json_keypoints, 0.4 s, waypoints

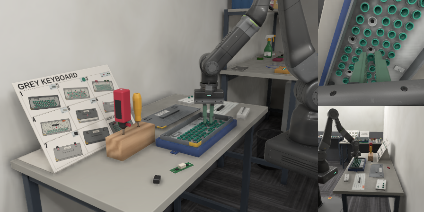R 365 222 56, 0 0 -100, 70 72 0, 12. Base. Camera -374 1085 448, 74 -61 -28, -64 -77 -2
{"arm": {"points": [364.6, 222.7, 175.8, 353.9, 210.7, 55.9, 376.1, 233.5, 55.8]}, "base": [0.0, 0.0, 0.000]}

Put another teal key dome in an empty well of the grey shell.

{"arm": {"points": [362.1, 225.9, 163.7, 351.7, 215.2, 43.7, 372.4, 236.5, 43.7]}, "base": [-0.1, 0.0, 0.001]}
